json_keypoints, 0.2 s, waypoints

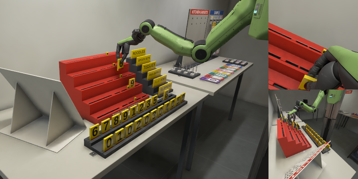R 669 -249 240, 16 15 -98, 87 -48 7, 3, tips 15 37 124, 24 54 126, 7 55 126, -10 42 56. Base. Camera 383 867 526, 16 -92 -36, -98 -20 7
{"arm": {"points": [649.2, -266.6, 356.9, 658.5, -243.2, 239.0, 678.7, -254.3, 240.7], "thumb": [14.8, 36.7, 124.2], "index": [23.5, 54.1, 126.1], "middle": [6.8, 55.4, 125.6], "ring": [-10.1, 42.4, 56.5]}, "base": [0.0, 0.0, 0.000]}

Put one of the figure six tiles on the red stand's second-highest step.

{"arm": {"points": [706.4, -274.1, 380.8, 718.7, -252.3, 263.0, 736.3, -261.6, 264.8], "thumb": [16.9, 51.9, 118.6], "index": [21.6, 45.4, 122.9], "middle": [5.7, 50.3, 122.7], "ring": [-10.1, 42.4, 56.4]}}
